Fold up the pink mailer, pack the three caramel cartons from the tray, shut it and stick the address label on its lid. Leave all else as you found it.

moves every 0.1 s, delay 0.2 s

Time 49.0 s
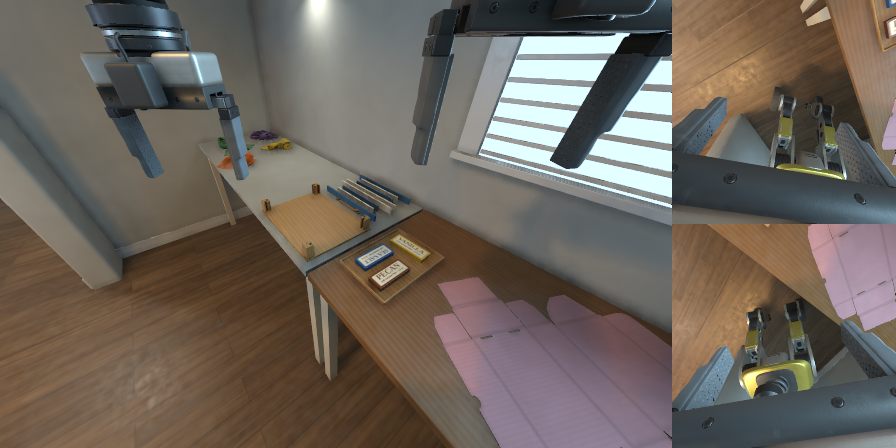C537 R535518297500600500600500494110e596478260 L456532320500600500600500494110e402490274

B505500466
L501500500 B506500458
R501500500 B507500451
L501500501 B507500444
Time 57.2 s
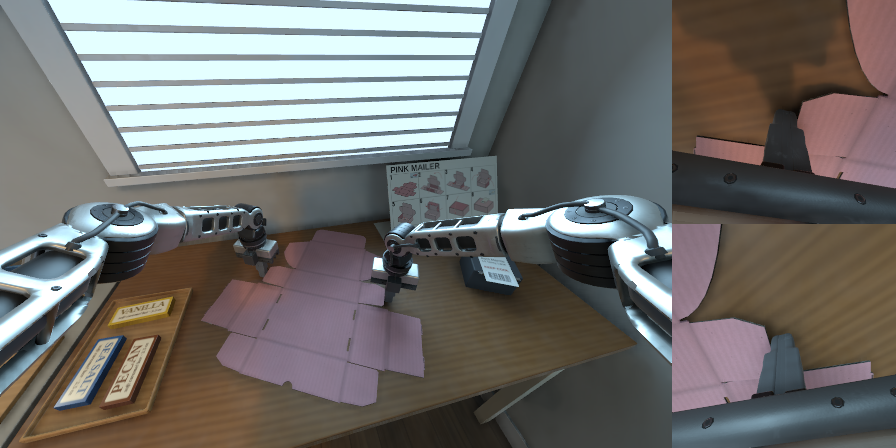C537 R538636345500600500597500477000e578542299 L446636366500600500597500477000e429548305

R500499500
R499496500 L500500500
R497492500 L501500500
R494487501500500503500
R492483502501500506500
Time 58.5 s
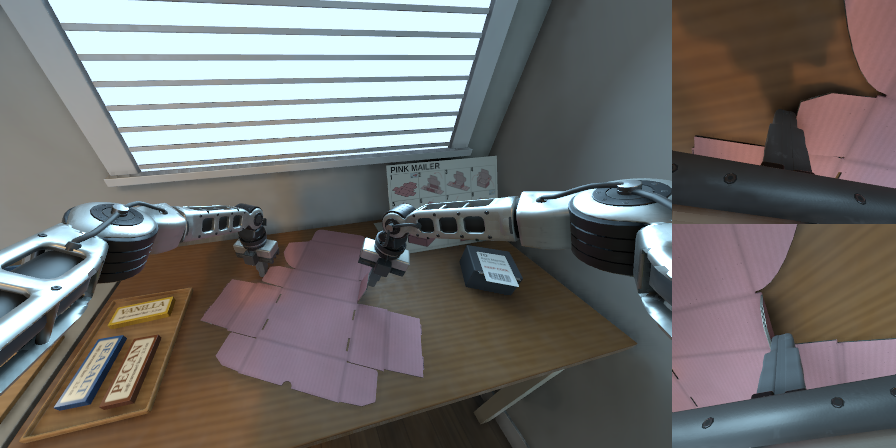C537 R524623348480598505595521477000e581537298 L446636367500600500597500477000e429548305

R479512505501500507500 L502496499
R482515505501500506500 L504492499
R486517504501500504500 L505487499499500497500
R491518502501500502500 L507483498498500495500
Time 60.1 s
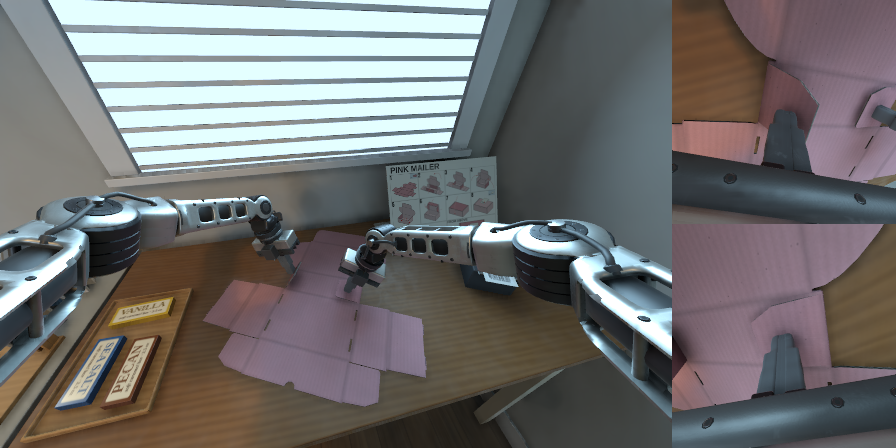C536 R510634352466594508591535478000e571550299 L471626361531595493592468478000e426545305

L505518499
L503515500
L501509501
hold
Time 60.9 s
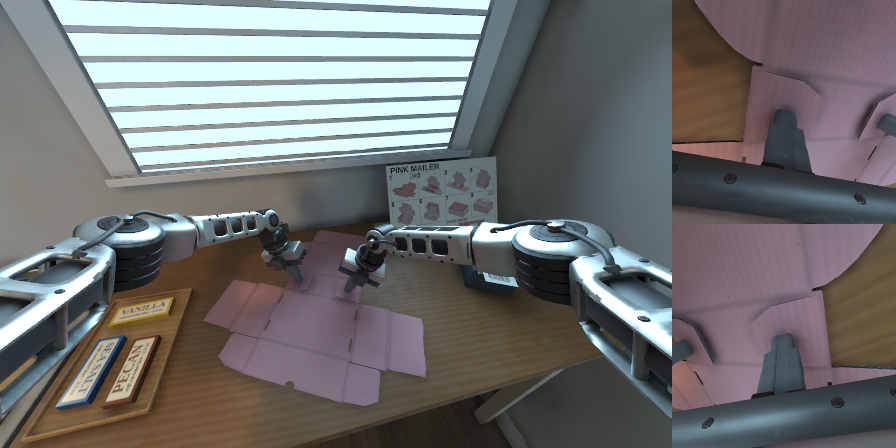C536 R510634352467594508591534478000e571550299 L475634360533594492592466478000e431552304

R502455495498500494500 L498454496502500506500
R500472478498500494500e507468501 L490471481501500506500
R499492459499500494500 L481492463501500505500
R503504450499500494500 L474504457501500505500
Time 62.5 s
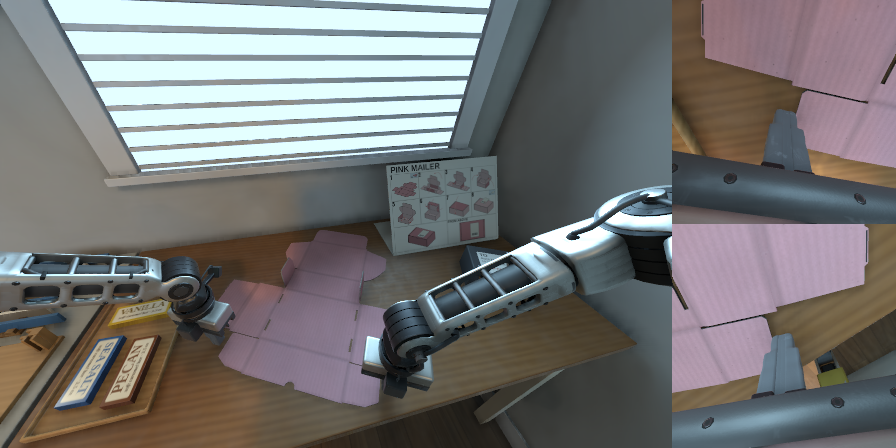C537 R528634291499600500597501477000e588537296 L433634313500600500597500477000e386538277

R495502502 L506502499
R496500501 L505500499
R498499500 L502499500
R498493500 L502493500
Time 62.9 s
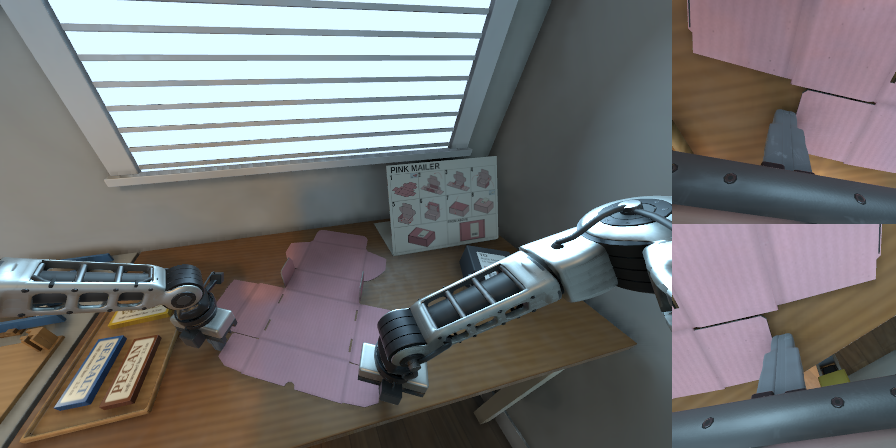C537 R527636291500600500597500477000e586541296 L435636313500600500597500477000e387540277

R497486501 L503486500
R493480502 L506479499
R491478502 L508478498
R498487501 L502487499
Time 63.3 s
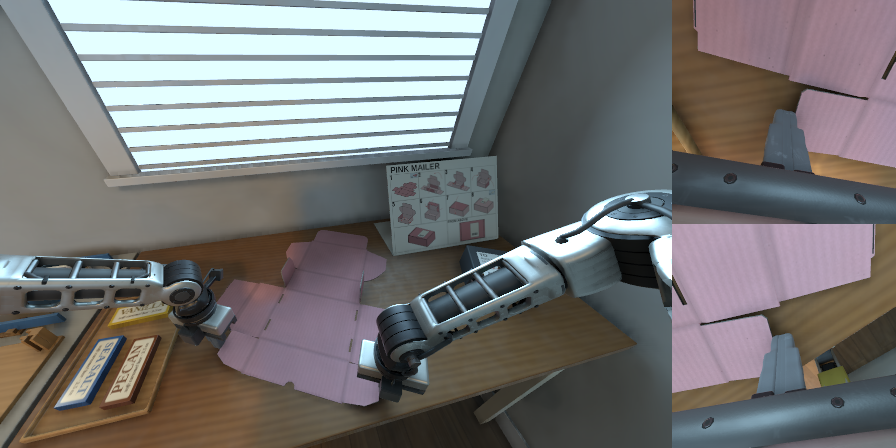C537 R526632291501600500597499477000e586539296 L435632313500600500597500477000e387539277

R507500498 L493500502
R510513498 L491513503
R506520499 L494521501
R501518500 L499519500
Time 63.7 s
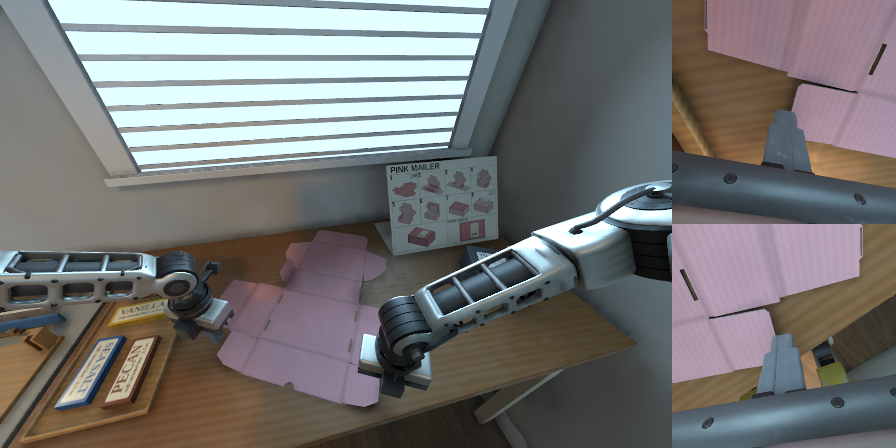C537 R527629291500600500597500477000e587536296 L435629313500600500597500477000e385537275

R497511501 L502512500
R497505501
R499502500 L501501499
hold
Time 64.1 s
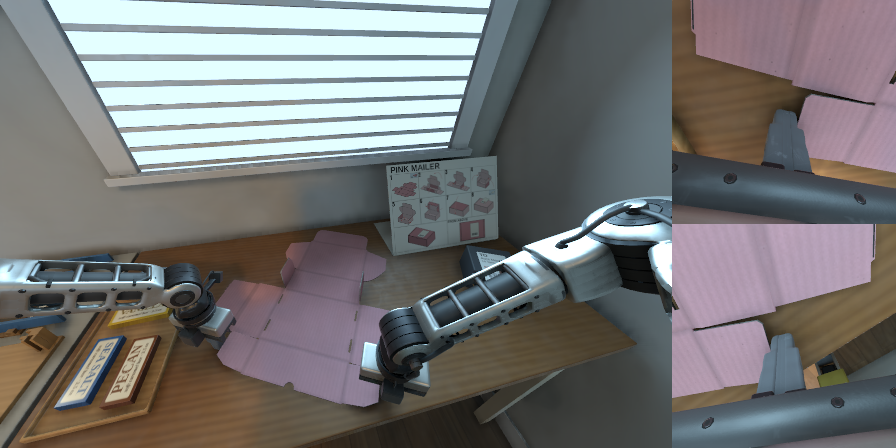C537 R527636291500600500597500477000e587541296 L434636313500600500597500477000e387540277

L500500500
R500499500
R498496499 L501500499
R497492499500500501500
R495487500501500503500 L501500499
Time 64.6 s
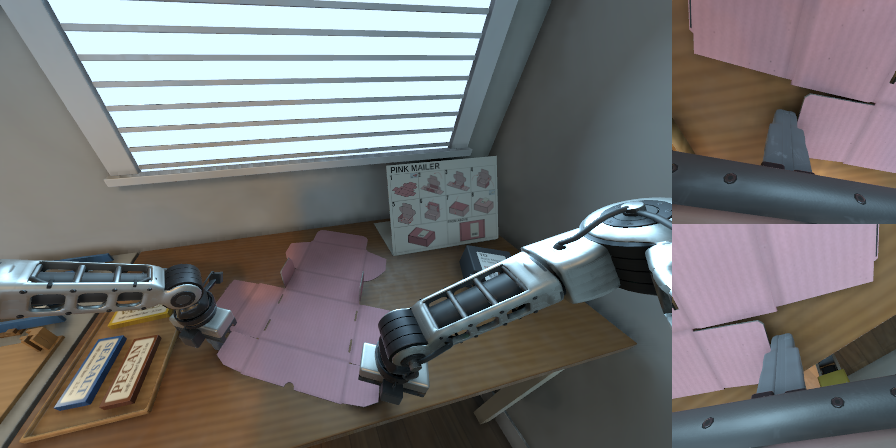C537 R527636291500600500597500477000e587541296 L434636313500600500597500477000e387540277

R493482502501500505500
R488481503502500507500e506489498
R484482504502500508500e503490499
R480484505502500508500 Le501498502
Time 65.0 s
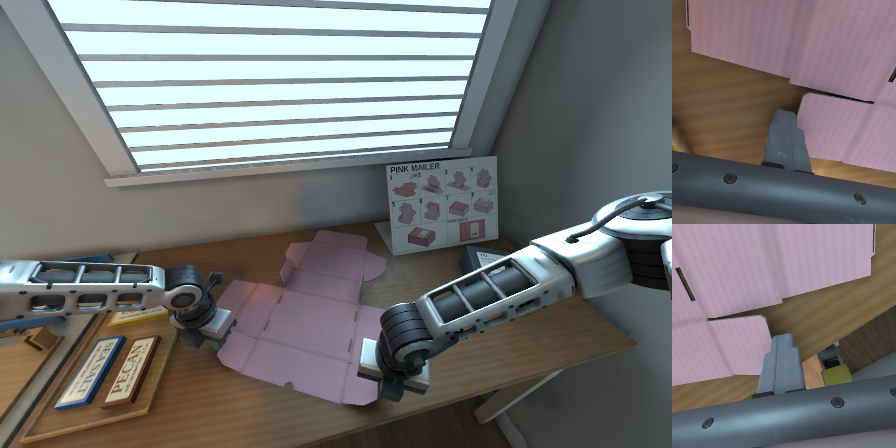C537 R525630291496600501597504477000e589538295 L435636312500600500597500477000e387540277

R476488506502500509500
R473493507502500509500
R473498506502500508500
R474503506502500508500
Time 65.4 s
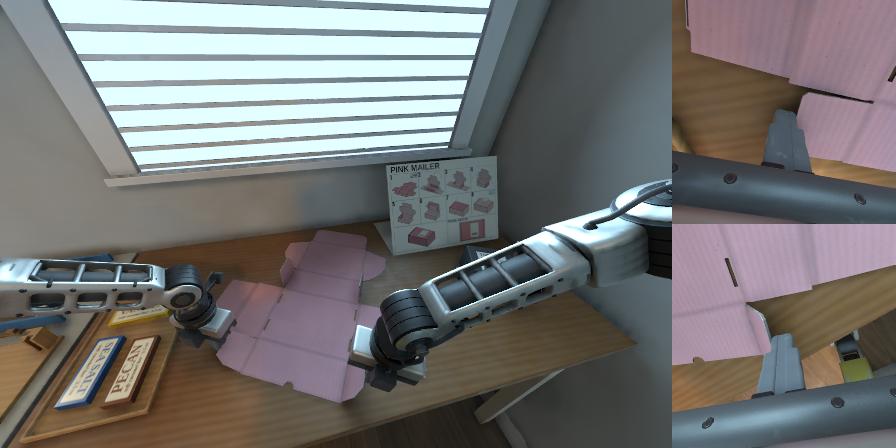C537 R517623293484599504596516477000e589535295 L435636312500600500597500476000e387540277

R476507505502500508500 L501499500
R479511505502500507500 L502496499
R482515504501500507500 L503492499
R487517504501500504500 L505487499499500497500
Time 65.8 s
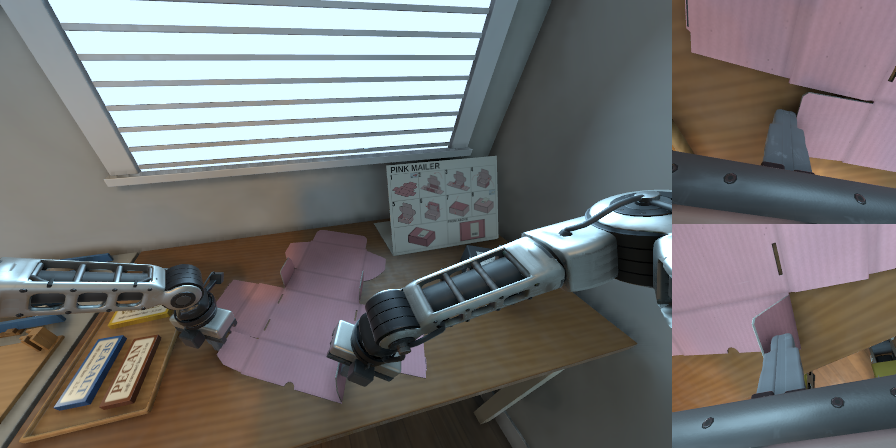C537 R506624296473596507593528478000e585540296 L435636312500600500597500477000e387540277

R491518503 L507483498499500495500
R494517501 L510481497499500494500
R496514501 L515482497498500492500
R498508500 L519484496498500492500
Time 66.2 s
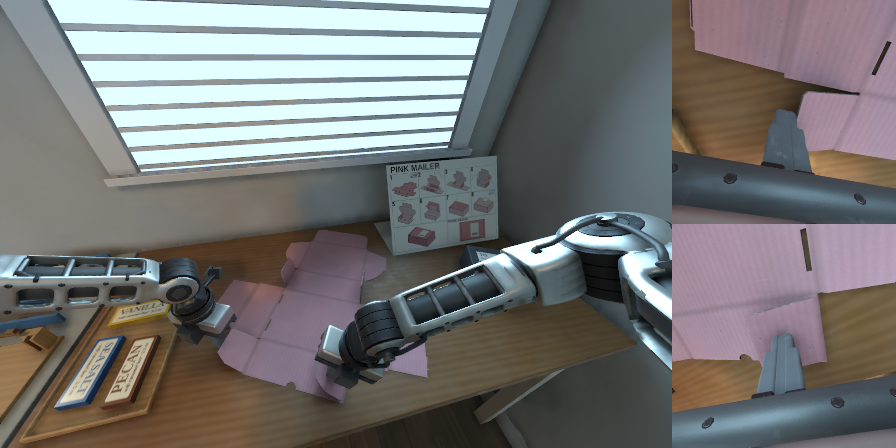C537 R499631297467594508591534478000e582547297 L437630312504600499597496477000e385538275

R499505500 L522488494498500492500
L525494494497500492500
L527498494497501492500
L526503494498500492500e506501509
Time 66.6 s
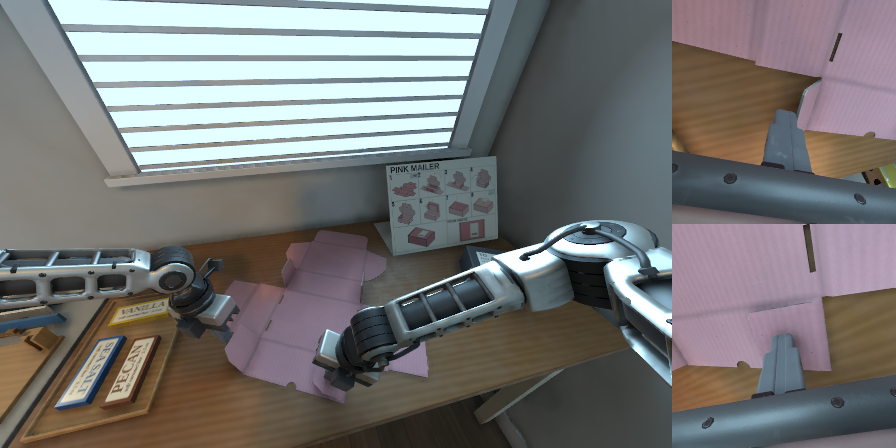C537 R498634298467594509591534478000e580549297 L444623310516599497596484477000e384537273

L524508494498500492500e507505509
L521512495498500492500e506509507
L518515496499500493500e506509507
L513517497499500496500
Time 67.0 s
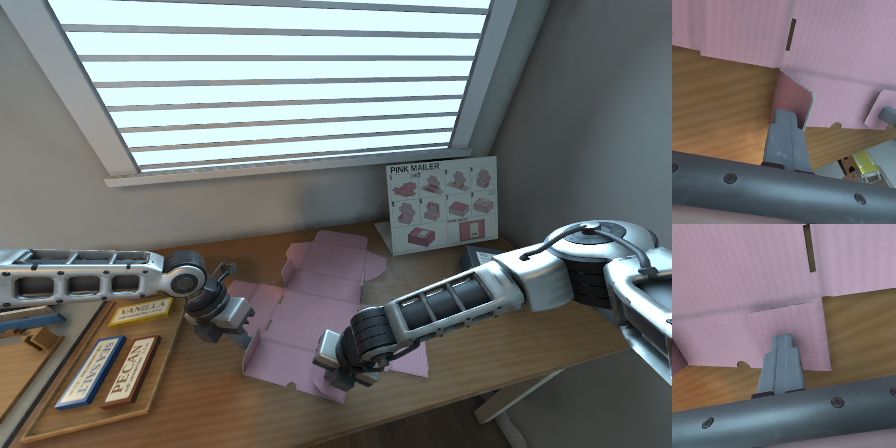C537 R498634298467594509591534478000e580549297 L456624307527596493593472478000e387538277

L509518498
L506517499
L503515499
L501509500
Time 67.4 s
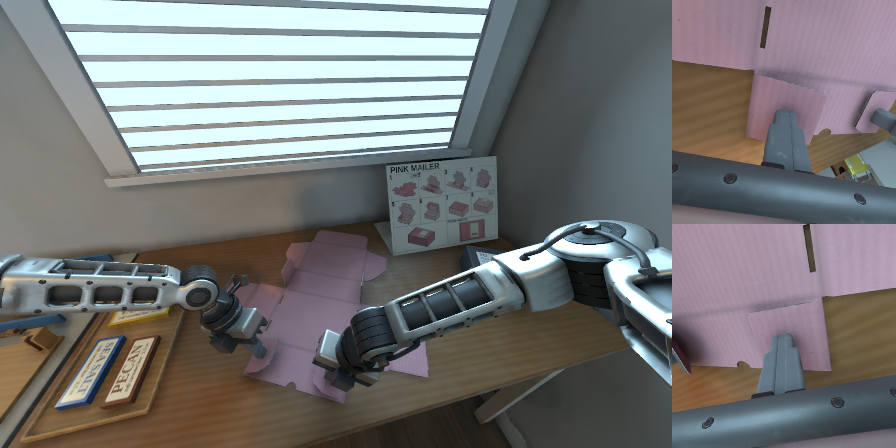C537 R498634297467594509591534478000e580549297 L462631306534594492591465478000e390542281

hold
hold
R501488500499499499500 L500487500500500502500
R503471501499499497500e502474504 L501470500501499504500
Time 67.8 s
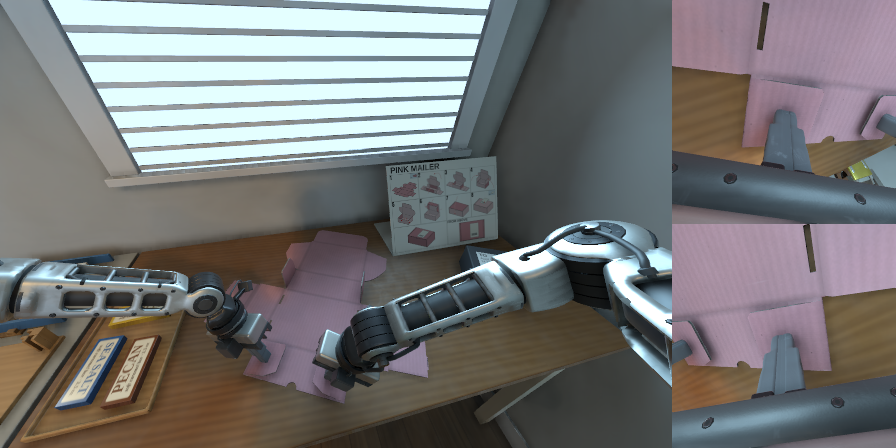C536 R498634298467594509591534478000e580549297 L463634306534594492591465478000e391544282

R504456501499500495500e500462505 L502456501502499505500
R502455496498500494500 L502455503502500507500
R498473483499500495500 L513471518502500510500
R496495470499500496500 L526491533502499511510e540489541
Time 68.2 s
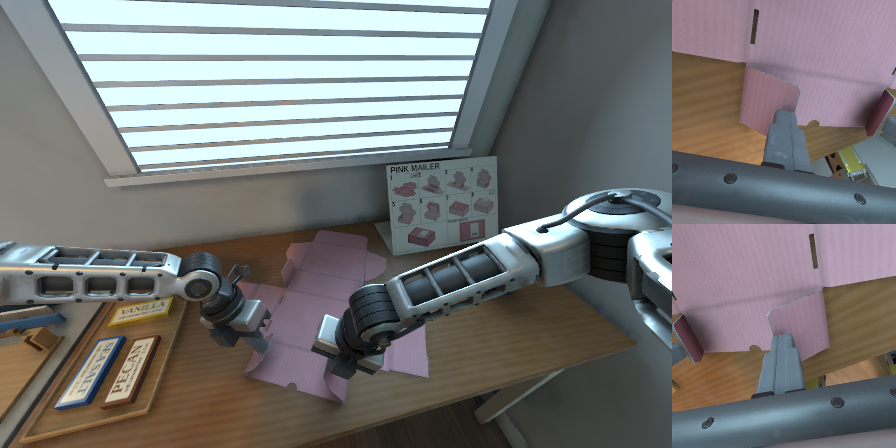C537 R500620297472596507593529478000e581539298 L464620306528596494593472478000e390538281

R500511468499500497500 L529509535501495511507
R505519473499500498500 L525520531502491510533
R512526482499500498500 L522526526502490509500
R517529492 L521527524502490508540
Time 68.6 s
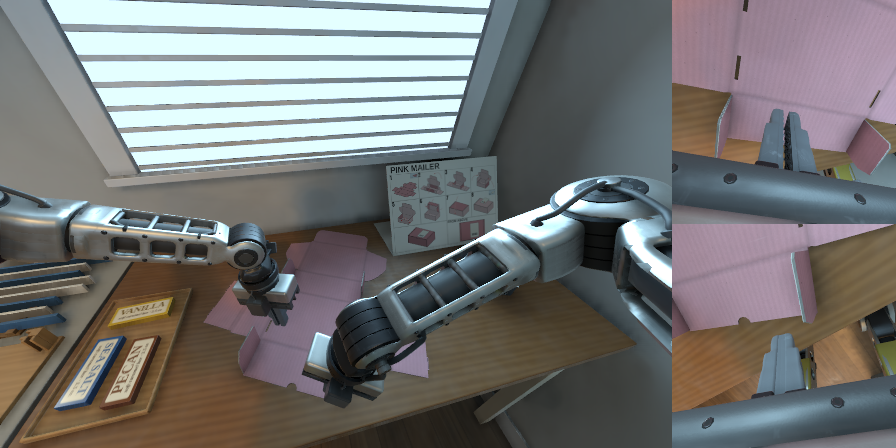C537 R499619285478597505595523478000e576536300 L474618318511599497598488483009e403534294

R512519498 L517528519501492507540
R504506499 L511529514501494505539
L505529507
L502527502e510514501
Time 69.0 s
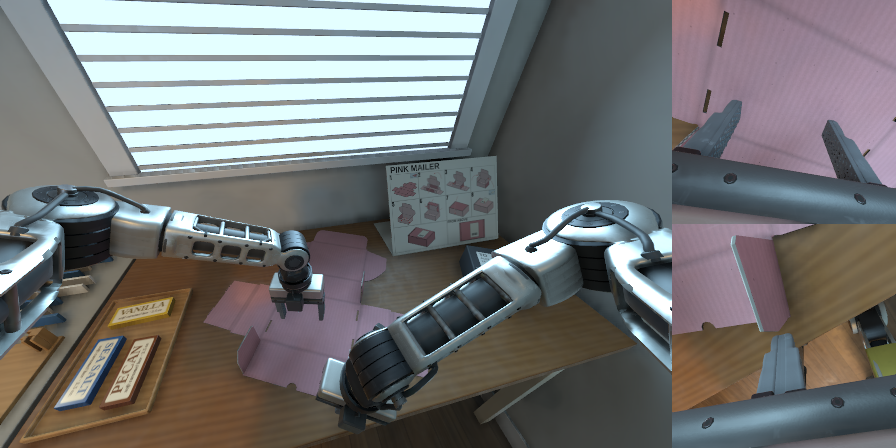C537 R504628282479598505595521478000e578543298 L482630328500600499600500496098e421541303

L500516500500500500500e506506501
R500501501 L499514500
hold
hold
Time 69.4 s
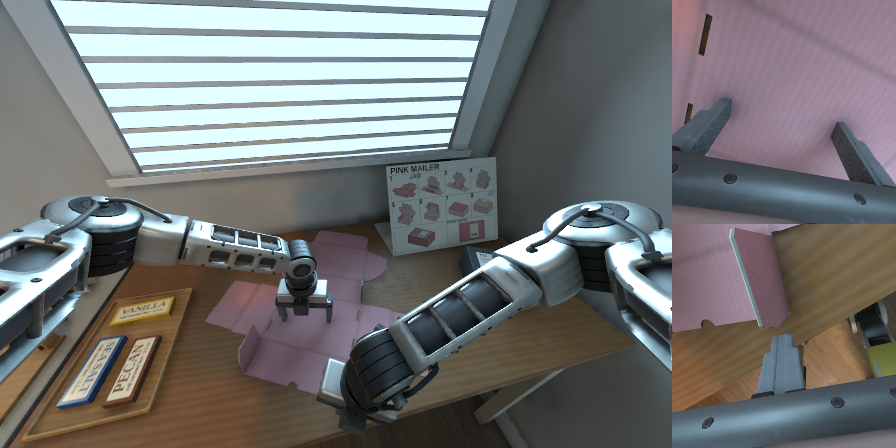C536 R505628282479598505595521478000e578543299 L483636330500600500600500498103e426545305

hold
hold
R500500503
R500500504
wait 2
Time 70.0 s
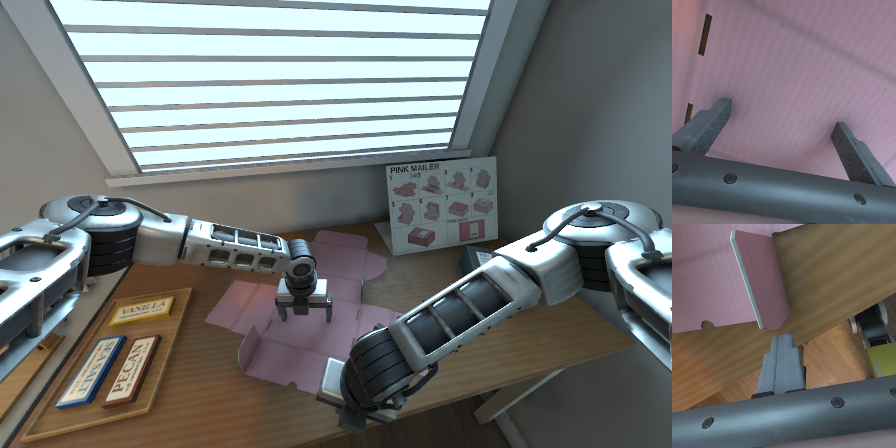C536 R504628283479598505595521478000e578543299 L483636330500600500600500498103e426545305

hold
R502501507
R504501512500499499500
R504495512
R503489510
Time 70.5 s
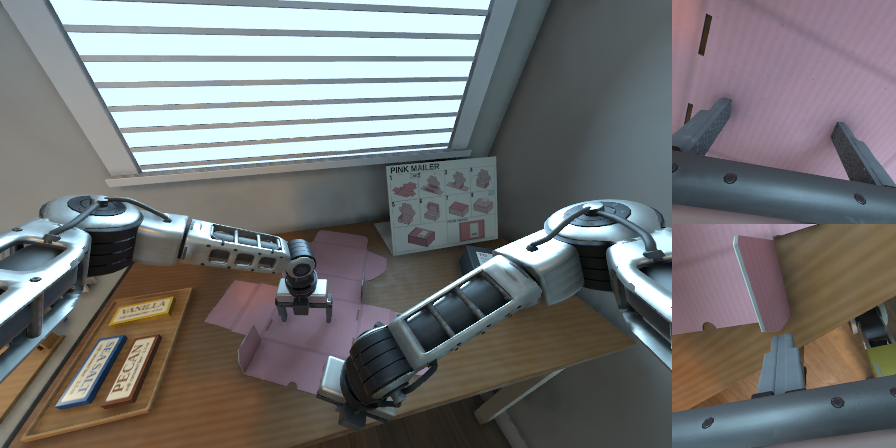C536 R505628284479598505595521478000e579543299 L483636330500600500600500498103e426545305

R503484514e505482500
R504483518
R505483522
R506484527
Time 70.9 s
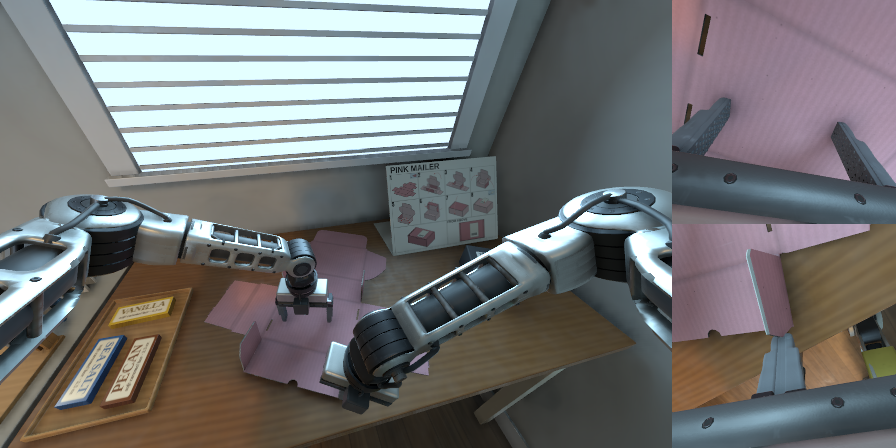C536 R506623288480598504595521479000e580538299 L484635330500600500600500498103e426545305

R506487532 L497514497
R508492534
R509498537
R510505538
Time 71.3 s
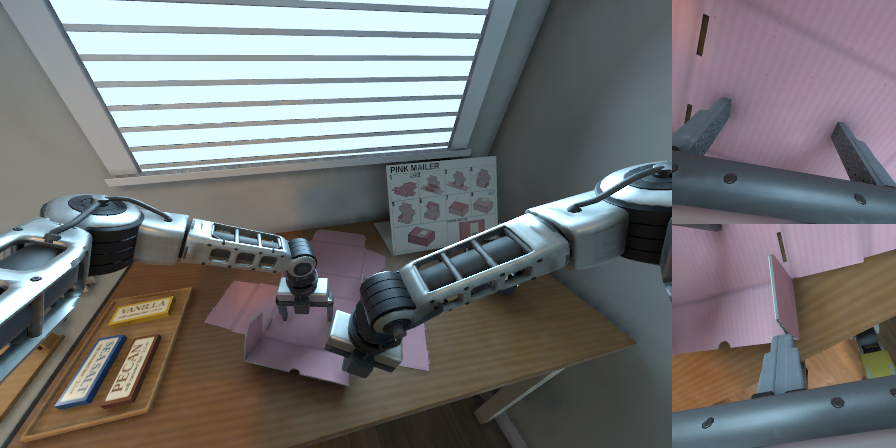C536 R508616297480598504595521479000e584531298 L484635331500600501600500498103e427545305

R509511533
R508513530
R510506537
R512497548e498501501
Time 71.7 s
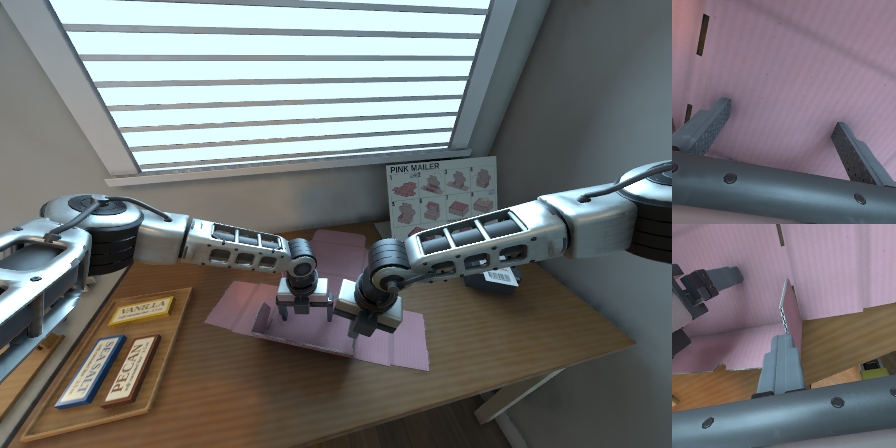C536 R511615311480598505595521479000e586531297 L484635331500600501600500498103e427545305

R513494555e495501502
R512496555
R512498554
R512501554
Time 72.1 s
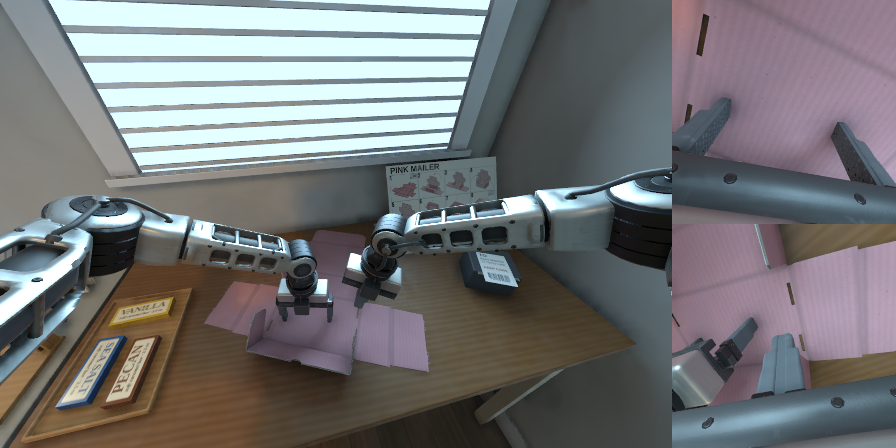C536 R516615330480598505595520478000e585533297 L484636331500600501600500498103e427545305

R511506552
R511512549
R508526535
R505540519
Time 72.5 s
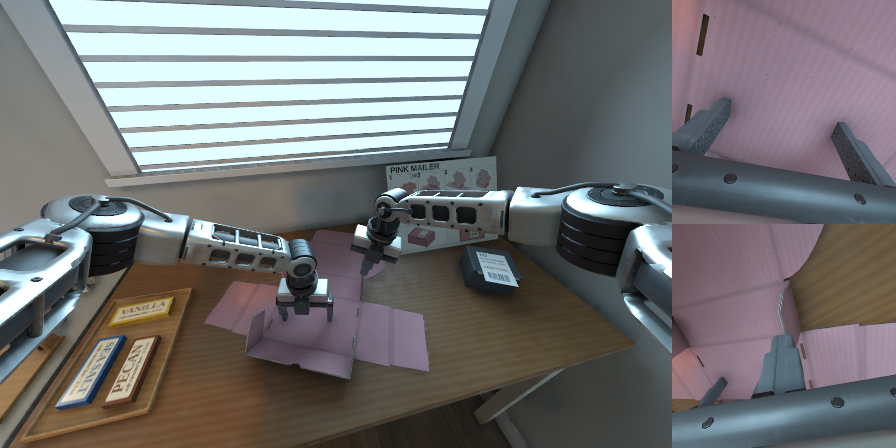C536 R521615354480598504595521478000e577539300 L484636330500600501600500498103e427545305

R502533508
R501516502
hold
hold
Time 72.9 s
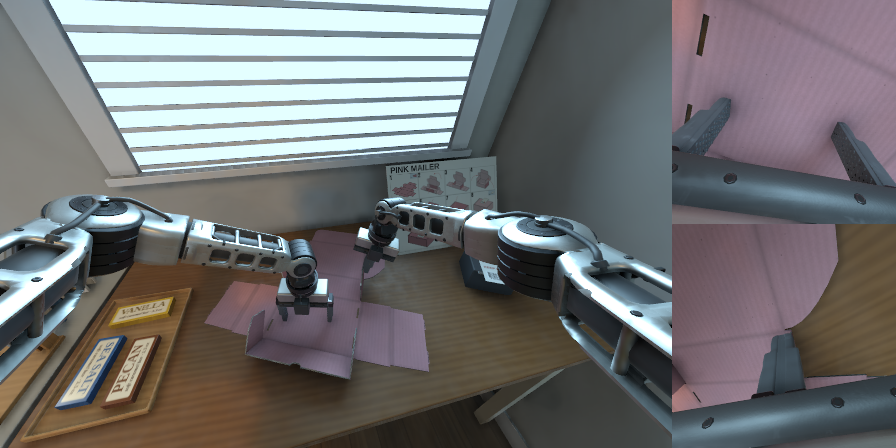C536 R523627363480598504595521478000e565550300 L484636330500600501600500498103e427545305

R497502499500499500500
R496501497499498500500
R496496494499498500500
R496491491
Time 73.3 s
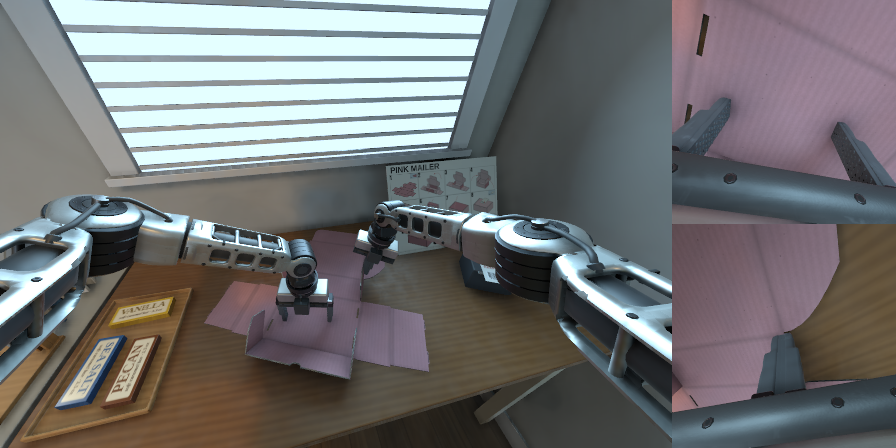C536 R523628363480598505596521479000e565550300 L484636330500600501600500498103e427545305

R496487487
R495485483
R494485477499499500500
R494488473500499499500e521480497
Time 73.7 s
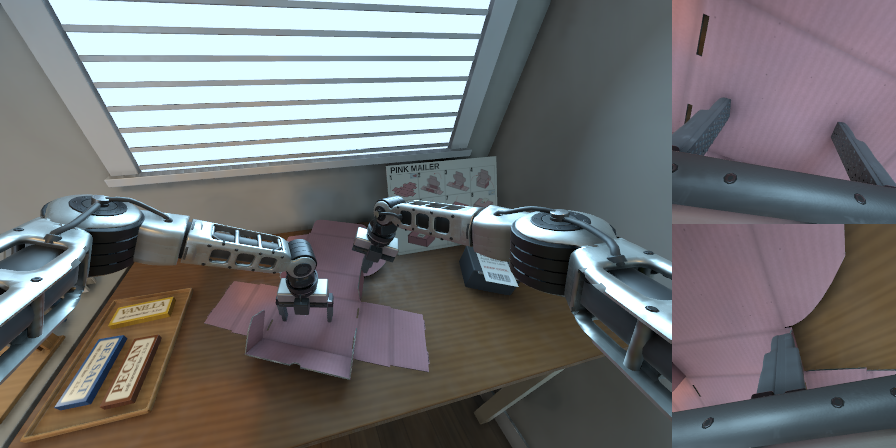C536 R522623361480598506596521480000e570546300 L484636330500600501600500498103e426545305

R493490471501499499500e518479497
R493494468502500499500
R493499466503500499500
R493505465504500499500 L497512497
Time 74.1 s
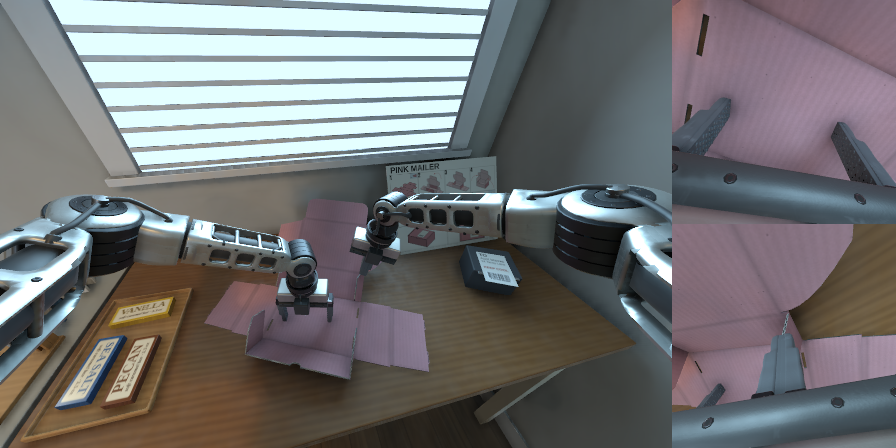C536 R520616351481598509596521482000e579537299 L484636330500600501600500498103e427545305

R493509468504500499500 L497502497
R494511473503499499500 L496487497500498502500
R497511484502500499500 L494468494501486500500
R500509493 L492453492502474498500
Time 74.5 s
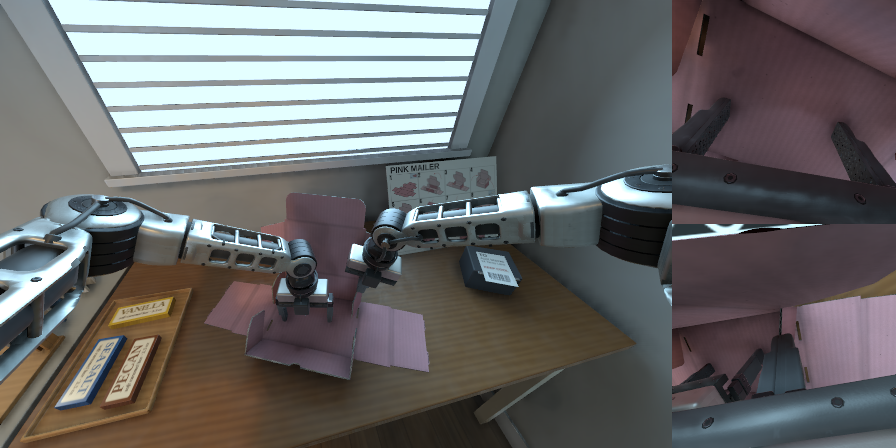C537 R517616337482597516596521483000e584532297 L483635330500600500600500498104e426545305

R501507497 L488455490501469498500e475473492
L486462490501468498500e474477489
L482475488501467497500e472485486
L478486487502467497497e472492484
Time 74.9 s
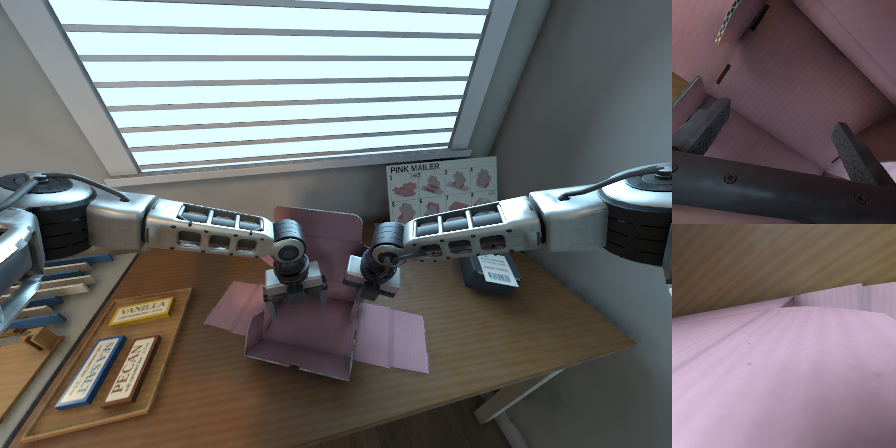C537 R516618333482597519596521483000e584532297 L480618326501600503595499531104e417535302

L475494487501467498500e473496483
L473498487501467498496
L473499486501467498500
L474501486501469498497
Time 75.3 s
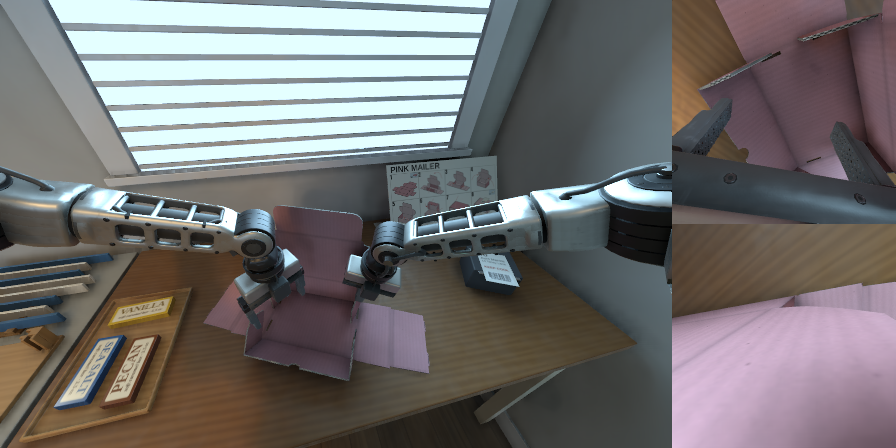C537 R516618333482597519596521483000e585531297 L470610321503600506568494573101e405530295

L479514489501475498500
L485524494501482499500
L493515504500490500500
L501500514500497500478e504498505
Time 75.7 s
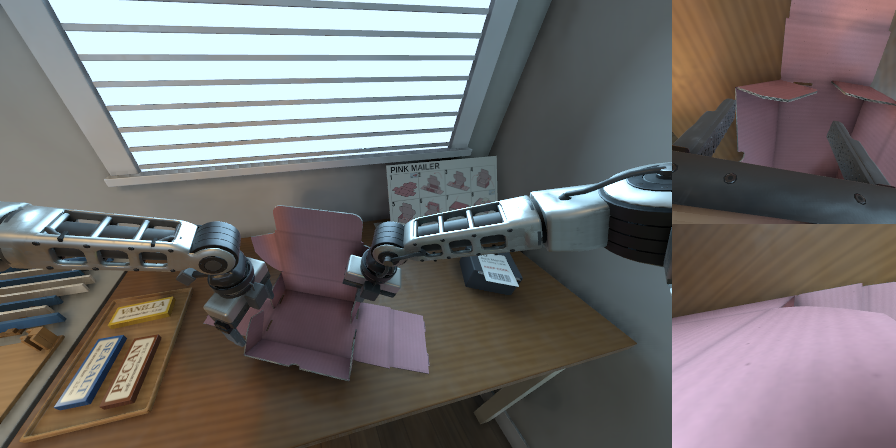C536 R516618333482597519596521483000e585532297 L459612315503600510529490595094e394532286

L505495521e510494509
L506496526
L506499529502500500500
L506502531504500499504
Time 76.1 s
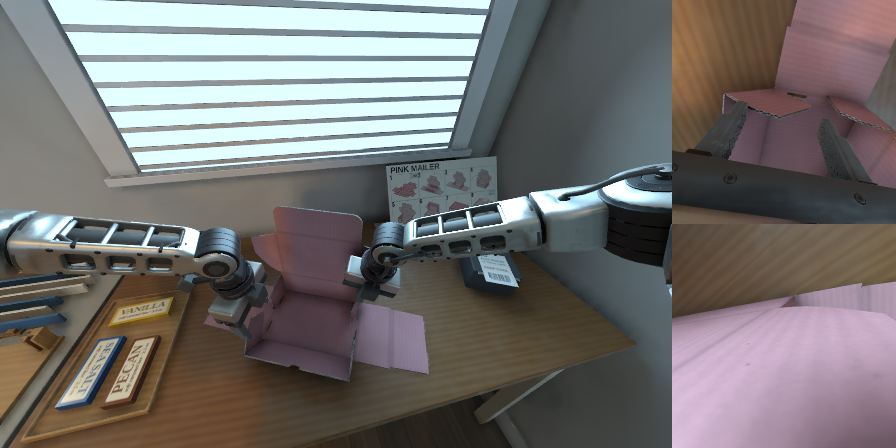C536 R516618333482597519596521483000e584532297 L458615319502599510520490597072e396533288

L506506528503500499500
L505508523501500500508
L503511514496500501500
R503505497 L501515505492500501500
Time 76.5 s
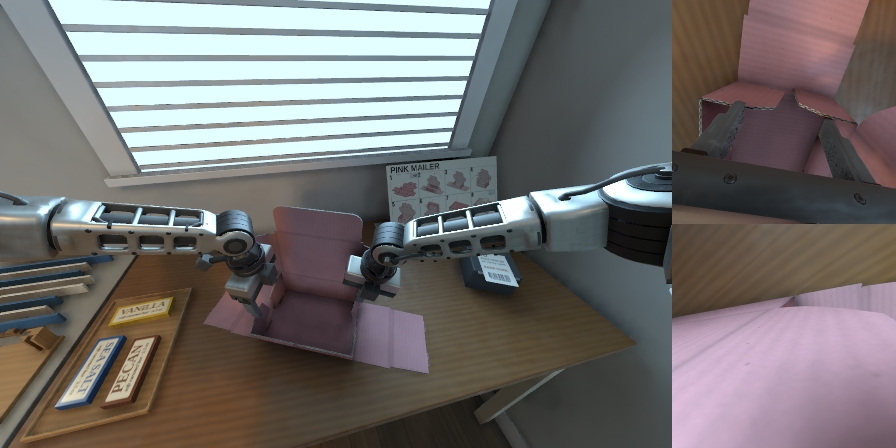C536 R516618333482597519596521483000e584532297 L461614332503599513520487597076e401534292

R513495492497500498500 L500517500492501501500
R525485486495500496500 L499519496493501501476e511506507
R535487483494500495500 L498518494496500501500e505505503
R543498481494500494500
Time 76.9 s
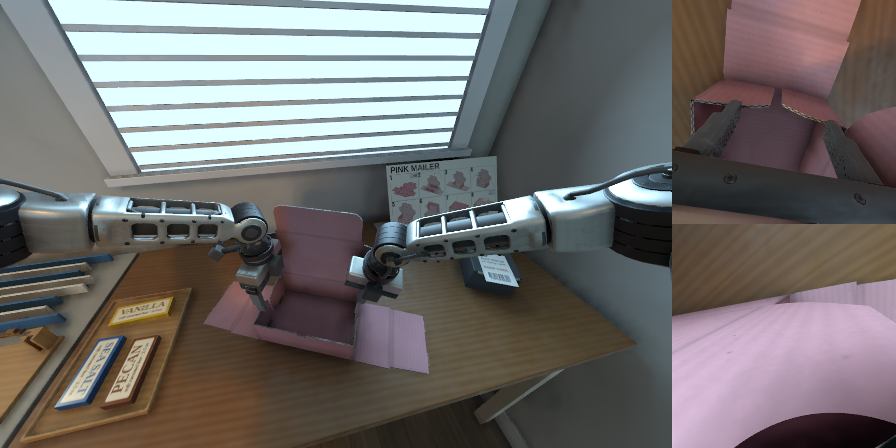C537 R518617331483597517597519483000e586531296 L462617336501600504520496598083e406536296

R546504481494501494500 L498513497
R546505482494501495500e528495481
R545511483494500495500e523498483
R543519485495500495500e524510482
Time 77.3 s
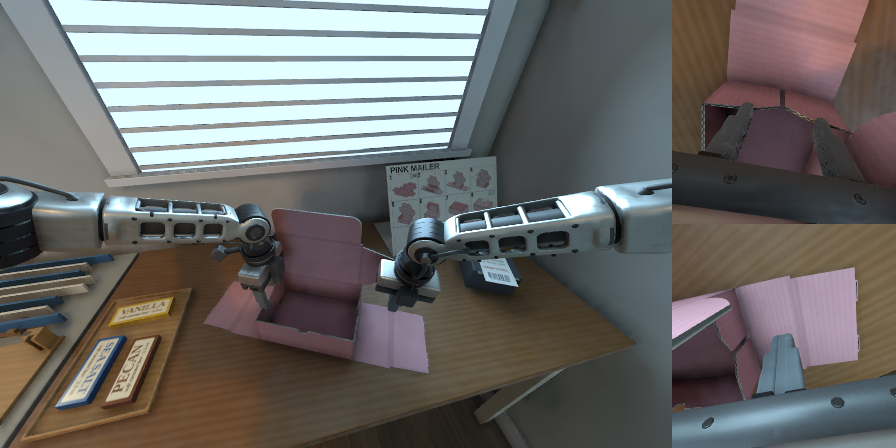C536 R536614323491599509598510481000e598527290 L462618336500600501520499598061e407536297

R539527489496500495500e521520484
R533532492496501496500e513520490
R518521496e504511496
R505507500
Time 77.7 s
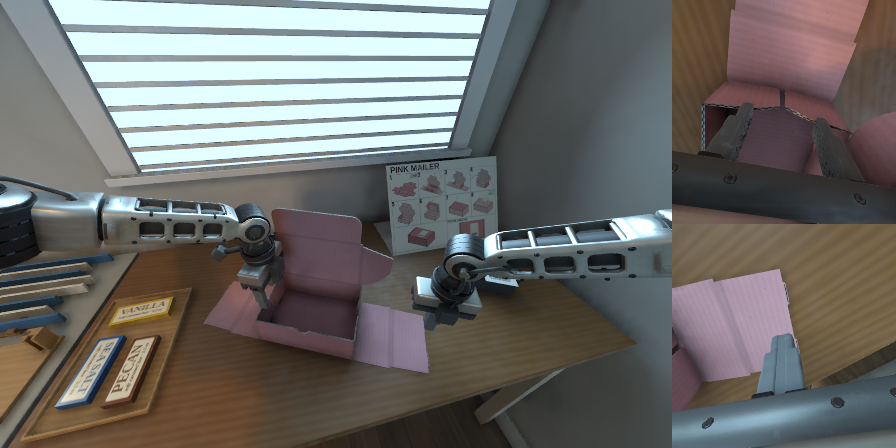C536 R556622316498600502598502481000e609530282 L462618336500600501520499598061e407536297

hold
hold
hold
hold
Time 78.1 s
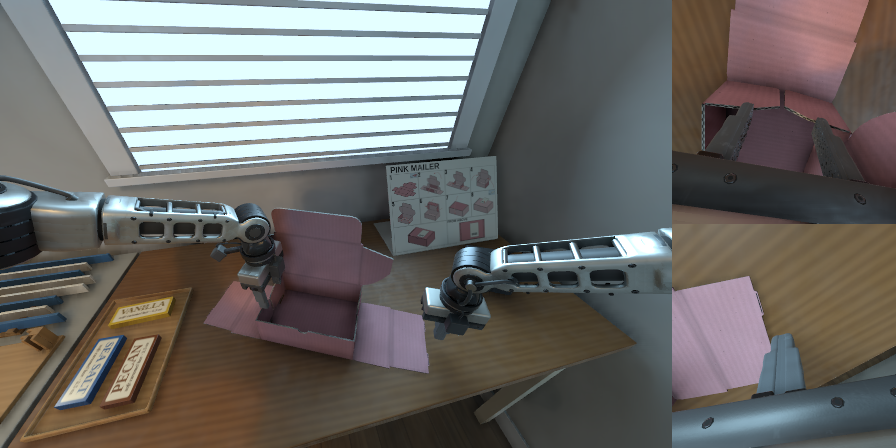C536 R560627315500600500598500480000e610533281 L462618336500600501520499598061e407536297

hold
R499501500
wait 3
R498513499e500513500 Le501505500
R497525498e498522501
R498523499
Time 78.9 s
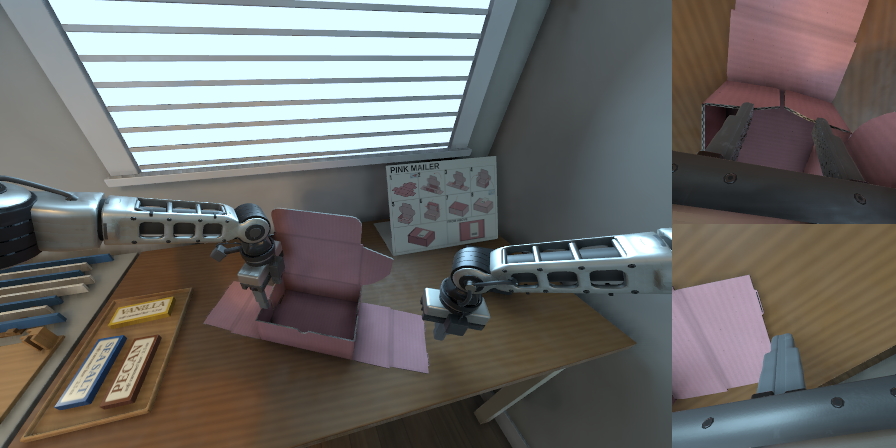C536 R560627315500600500598500480000e610533281 L462618336500600501520499598061e407536297

R496513501
R494506503
R493502502
R494501502
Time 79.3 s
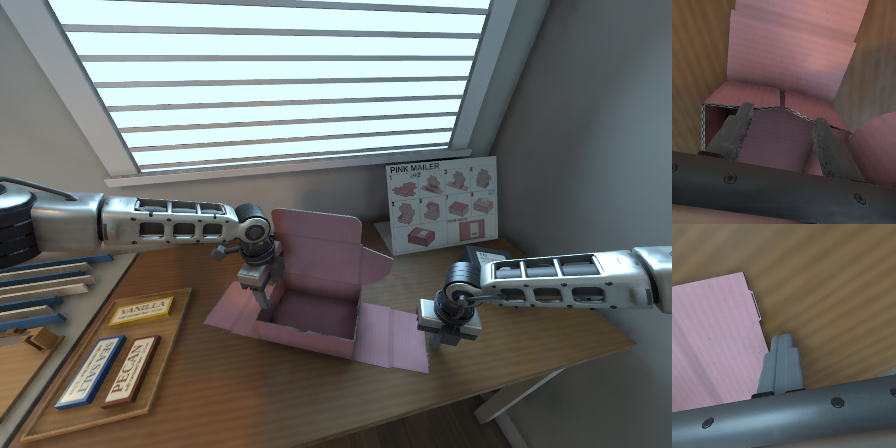C536 R559636314500600500598500480000e609540282 L462618336500600501520499598061e407536297

R497500502
R498495502
R497488502
R494480502
